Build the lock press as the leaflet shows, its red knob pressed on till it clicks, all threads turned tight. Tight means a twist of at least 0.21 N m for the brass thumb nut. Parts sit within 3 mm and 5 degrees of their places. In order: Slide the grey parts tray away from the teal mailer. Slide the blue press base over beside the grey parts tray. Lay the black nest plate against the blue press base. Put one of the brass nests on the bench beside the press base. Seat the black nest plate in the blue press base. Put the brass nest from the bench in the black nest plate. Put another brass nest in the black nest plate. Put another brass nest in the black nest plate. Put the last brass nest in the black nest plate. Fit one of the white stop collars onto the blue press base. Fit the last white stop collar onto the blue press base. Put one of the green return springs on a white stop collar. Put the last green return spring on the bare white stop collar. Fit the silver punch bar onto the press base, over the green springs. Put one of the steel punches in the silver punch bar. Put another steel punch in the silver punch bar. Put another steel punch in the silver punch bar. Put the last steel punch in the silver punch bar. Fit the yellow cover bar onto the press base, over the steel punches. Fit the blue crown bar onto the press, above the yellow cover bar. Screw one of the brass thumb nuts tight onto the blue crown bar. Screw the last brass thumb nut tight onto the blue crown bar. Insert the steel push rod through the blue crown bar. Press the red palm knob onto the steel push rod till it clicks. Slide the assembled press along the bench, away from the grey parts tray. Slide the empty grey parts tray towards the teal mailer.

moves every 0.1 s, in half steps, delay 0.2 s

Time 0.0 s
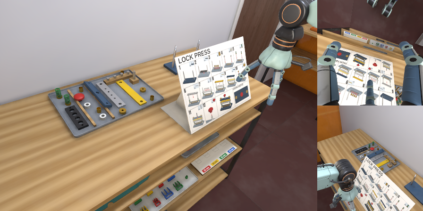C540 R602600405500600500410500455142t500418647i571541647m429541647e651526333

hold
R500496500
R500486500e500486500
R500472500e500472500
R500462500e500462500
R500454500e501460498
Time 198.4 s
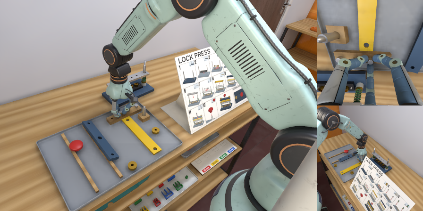C540 R477644410500600500402501480012t500488647i513507647m487507647e527522369

Rt500505497i494497496m506496496
hold
hold
Ri495497498m506497497
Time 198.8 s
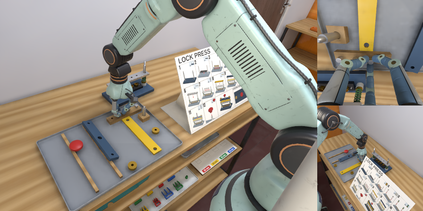C540 R477644410500600500402501480010t500489647i512507646m488507647e527522369

hold
hold
R500480500
R500458503
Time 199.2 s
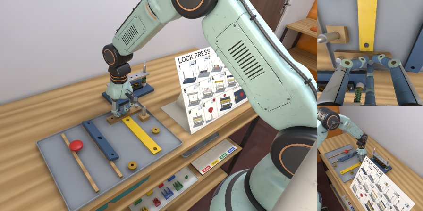C540 R477644410500600500402501480010t500489647i512507647m488507647e527522369

R501438514
R502428531499498501500
R504434558499496501500
R504446582500494503500
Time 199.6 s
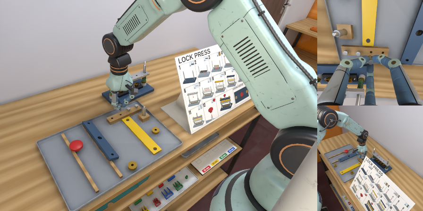C540 R477632414500600500402500479010t500489647i512507647m488507647e531517368

R505456596500494503500
R505462602501494501500
R505468599501494501500
R505474590500494503500
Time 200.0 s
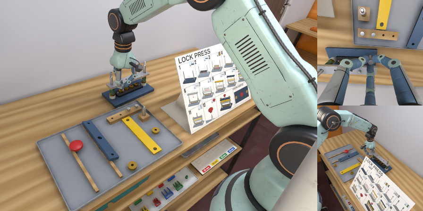C540 R478621433498600500403498475010t500489647i512507647m488507647e533521375

R504488571500496503500
R503502551501498501500
R500520527
R500530508
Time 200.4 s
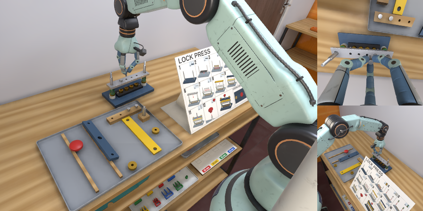C540 R479618449497600500404497472010t500489647i512507647m488507647e533531383

R501522501
hold
hold
hold
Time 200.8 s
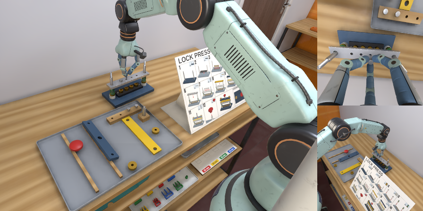C540 R480623450497600500404497472010t500489647i512507647m488507647e533533385

hold
R499500501499500501500
R499502501497500503500
hold
R500500500496498502500
R500500500
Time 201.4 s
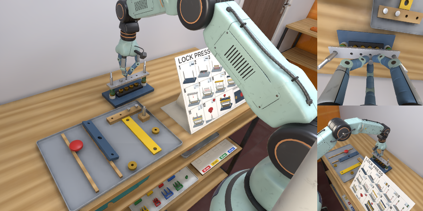C540 R479623451496600499404495472010t500489647i512507647m488507647e533534385

R500502500496500502500
R500504500
R499508501
R499510501
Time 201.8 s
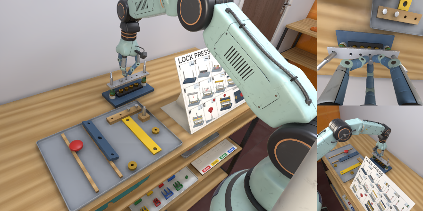C540 R479623450495600496404494472010t500489647i512507647m488507647e533535386

R500514500
R501520499
R500524500
R500516500
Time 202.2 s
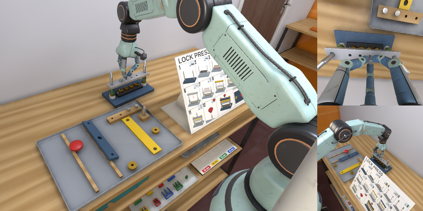C540 R479626451495600496404494472010t500489647i512507647m488507647e533537387

hold
hold
Rt500502499i497498498m503498498
Rt500499500i500499500m500499500
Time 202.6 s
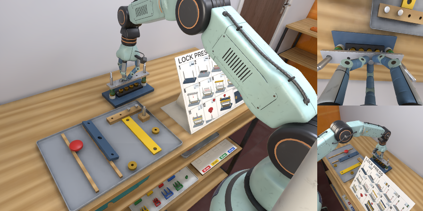C540 R479628451494600496404494472010t500489646i512507647m488507647e533537387

Rt500498500i502501500m498501500
Rt500496500i503502500m497502500
Ri503502500
Ri502501500
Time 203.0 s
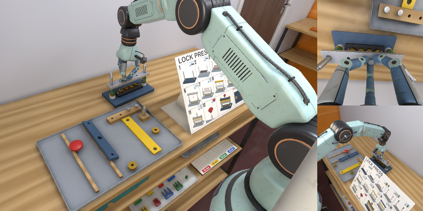C540 R479628450495600496404494472014t500488646i514508647m486508647e533537387

Rt500497501i499500500
Ri499500500
R500490500t500497501m501500500
R500474500t500497501
R501462493t500498500
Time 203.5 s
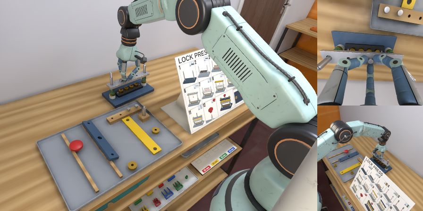C540 R479628450495600496404494472018t500485647i515509647m485509647e533537387

R503460481500502500500t500499500m500499500
R506474460501504499500t500497500i503501500m497501500
R508498440501504496500
R510518423501504496500i502501500
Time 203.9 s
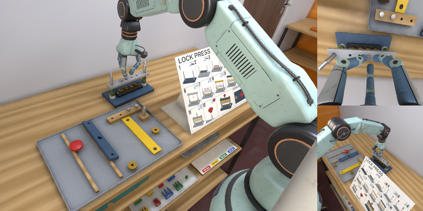C540 R480620446495600497404494473020t500482647i515509647m485509647e534529383

R513534414501506496500
R514540413503506494500
R513540417503506494500
R510536429503506497500
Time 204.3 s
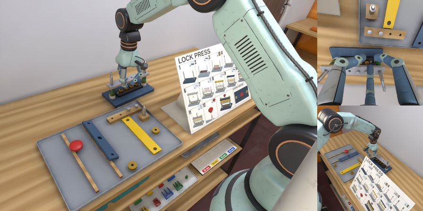C540 R483627429498600499403498477024t500480647i517510647m483510647e535519374

R509528449501504499500
R506516470
R504506487499502499500
hold
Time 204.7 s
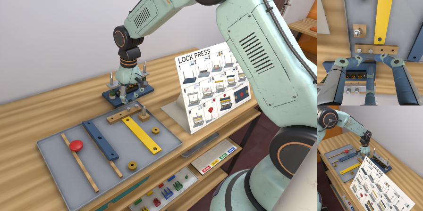C540 R484633417499600501402500480024t500480647i517510647m483510647e534515369

hold
hold
hold
R500514500
R499530501
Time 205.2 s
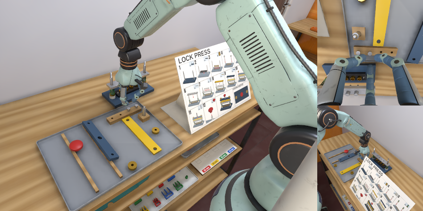C540 R485633416500600500402500480024t500480647i517510647m483510647e534515369

R499542501
R499544501
R500536500
R500524500
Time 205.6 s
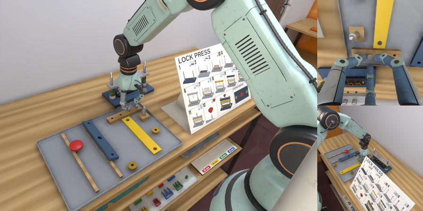C540 R484641417500600500402500480024t500480647i517510647m483510647e531519372

hold
R500504500
hold
Rt500506500i495497500m505497500
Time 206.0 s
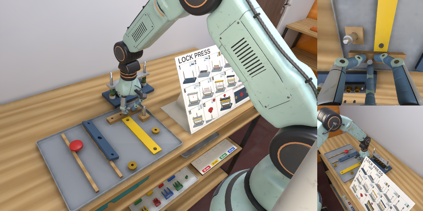C540 R484644417500600500402500480024t500480647i517510647m483510647e530521372

hold
Rt500506500i495497500
Rt500506500i495497500m505497500
Rt500506500i495497500m505497500
Rt500500499i499500499m503498499
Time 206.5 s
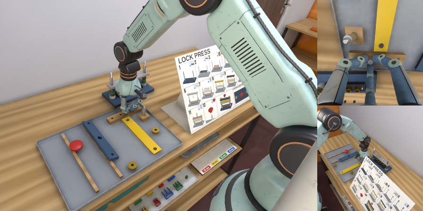C540 R484644417500600500402500480012t500487647i512507647m488507647e530521372

Rt500504497i494496496m505497497
Rt500506496i492495495m506496495
Rt500505498i494497497m504498497
hold
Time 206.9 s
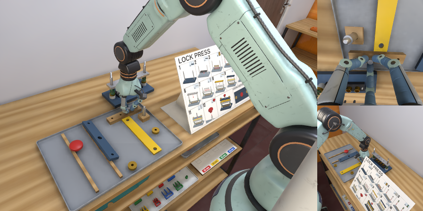C540 R484644417500600500402500480010t500487647i512507647m489507647e530521372

hold
R500480500
R500460503
R499446516500498500500
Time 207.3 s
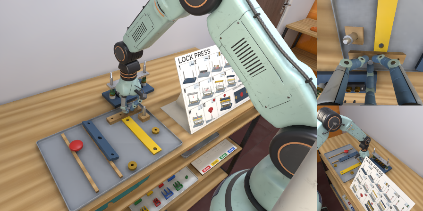C540 R484643417500600500402500480010t500488647i511507647m488507647e531520372

R500444533500494500500
R499446561499492501500
R499450585500490503500
R499456594500488503500i495496497m505497498
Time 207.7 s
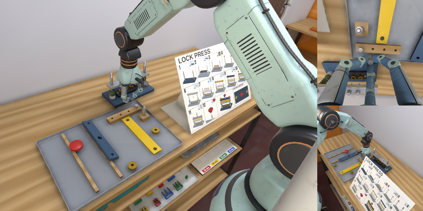C540 R484631424499600500403499477010t500488647i511507647m488507646e534517372

R499458594500488503500t500505498i494495497
R501458592500488503500m506497497
R499462585500488503500
R499478567501492501500
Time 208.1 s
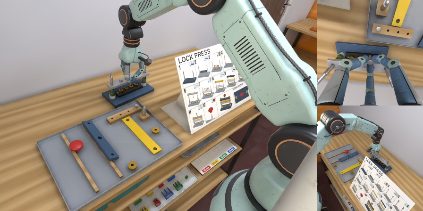C540 R484621444497600499405497468010t500488647i511507647m489507647e536525381

R500498545501494501500
R500518524
R499530510
R499522501501500501500
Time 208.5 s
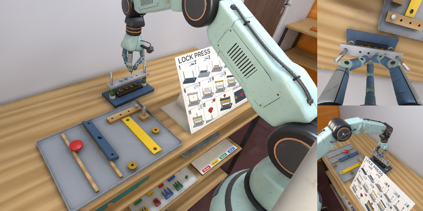C540 R484620455496600499407496464010t500488647i512507647m489507646e536533387

hold
hold
hold
R500502500
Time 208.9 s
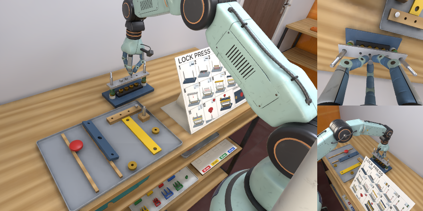C540 R484623455496600500407496464010t500488647i512507647m489507646e535534387

hold
R500500500
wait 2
R500500500499500499500
hold
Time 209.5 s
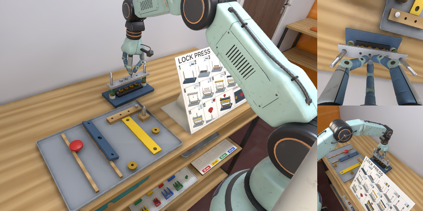C540 R484623455496600500407496464010t500488647i512507647m489507646e535534387

R500502500497500497500m505496498
R500502500
R500504500497500497500
hold
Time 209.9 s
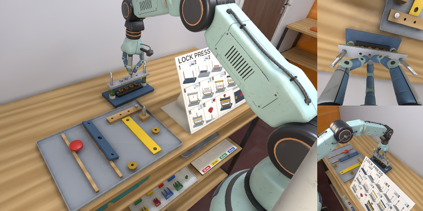C540 R484623455497600498407497464010t500488647i512506647m489507647e535536388

R500504500499500499500
R499506501499500499500
R499512501
R500514500
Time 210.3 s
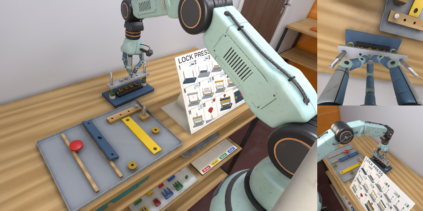C540 R484624455499600497407498464010t500488647i511506647m489506647e534538388

R501520499
R500522500
R500516500t500504498i495496497m504498498
hold
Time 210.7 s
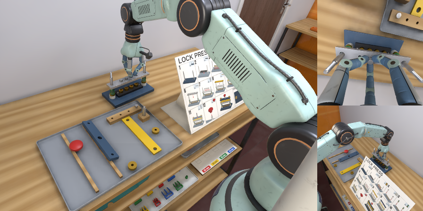C540 R484627455499600496407498464010t500488647i511506647m489506647e534539389

hold
Rt500502499i497498499m502499499
Rt500500501i499500500m500499500
Rt500498500i502501500m498501500
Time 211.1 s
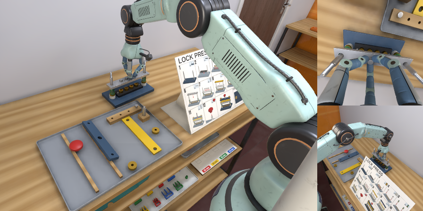C540 R484628455499600497407498464010t500488647i512507647m488507647e534540389

Rt500495500i504502500m496502500
hold
hold
hold
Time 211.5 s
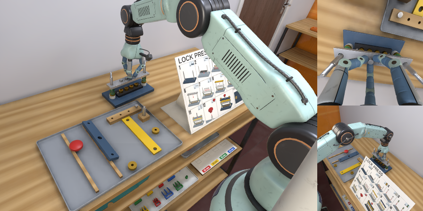C540 R484628455499600497407498464016t500485646i515508647m486508647e534540389

Rt500497501i501500500m498501501
R500492500
R500476500
R503462494i500500499
R505458483500502500500t500501499i499500499m501500499
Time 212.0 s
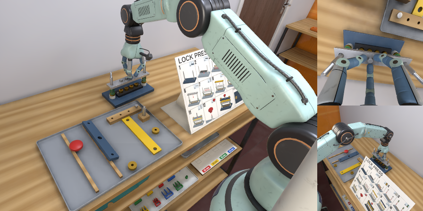C540 R484626455499600497407498464021t500482647i516509647m484509647e534539389

R508474461501506499500t500498499i502501499m499501499
R513496441501510499500
R517516427501512499500t500498500i502501500
R520532418501512499500
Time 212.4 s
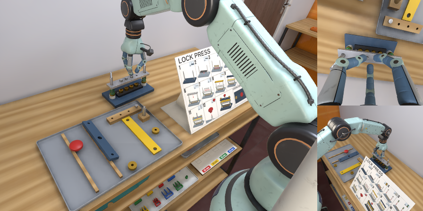C540 R486621447499600498405498468023t500480646i517509646m484510646e536528383

R518542417501512499500
R518542420501512499500
R516536431501510499500
R514526448501508499500
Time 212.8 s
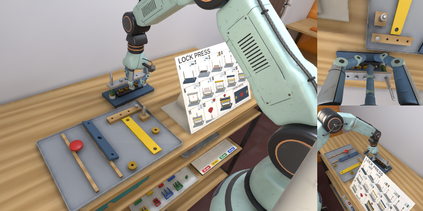C540 R490629430499600499403499476024t500480646i517510646m483510646e537517375

R507516468
hold
hold
hold
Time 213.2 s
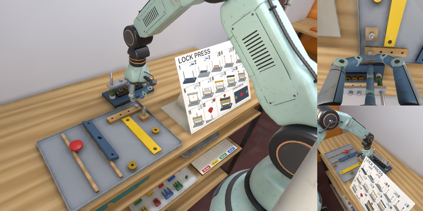C540 R492633422500600500402500480024t500480646i517510646m483510646e537515372

hold
hold
R501514501500502500500
R501528501
R501540501
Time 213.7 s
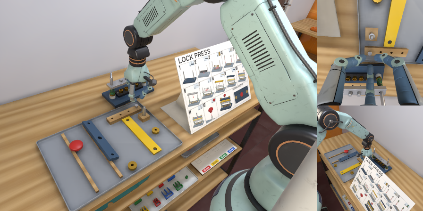C540 R492633422500600500402500480024t500480646i517510646m483510646e537515372

R500546500
R500538500
R500524500
R500512500
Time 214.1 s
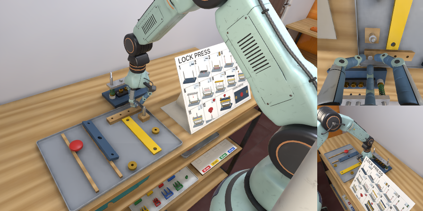C540 R492642422500600500402500481024t500480646i517510646m483510646e535520375

R500504500
hold
Rt500505500i496498500m504498500
hold
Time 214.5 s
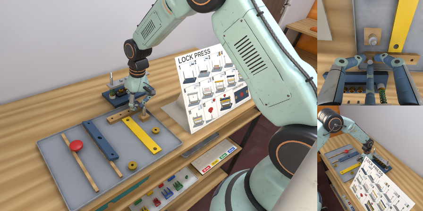C540 R492644422500600500402500481024t500480646i517510646m483510646e534521375

Rt500505500i496498500m504497500
Rt500505500i496498500m504497500
Rt500505500i496498500m504497500
Rt500505500i496498500m504498500
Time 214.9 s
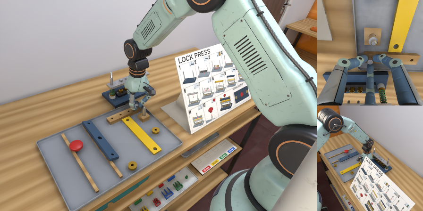C540 R492644422500600500402500481014t500486647i513507646m487507647e534521375

Rt500502499i497499499m503498499
Rt500504497i494496496m506496496
hold
Ri495497497
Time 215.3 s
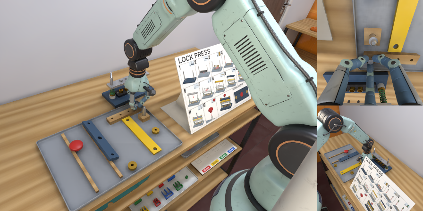C540 R492644422500600500402500481011t500488647i512507647m488506647e534521375

Rm505498497
hold
hold
R500480500
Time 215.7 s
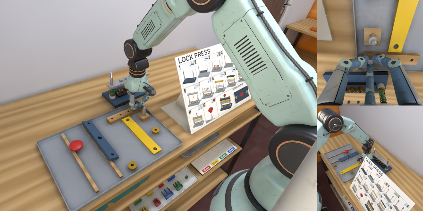C540 R492644422500600500402500481010t500488646i512507646m489506646e534521375

R500458503
R498442517
R498436536500498500500
R496438561499496501500
